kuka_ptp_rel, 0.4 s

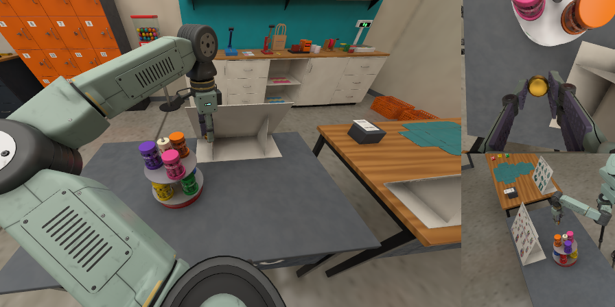R joints -60 115 69 100 61 103 -152, 667 19 1059, 0 -1 -100, 97 23 0, 30. Torso joints 620. Base. Camera 239 -9 1355, 73 -8 -68, -11 -99 0

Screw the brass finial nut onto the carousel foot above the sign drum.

PTP_REL {A1 -7.79, A2 2.37, A3 -0.59, A4 -7.63, A5 -0.86, A6 3.85, A7 -1.61}
GRIP(0.0)
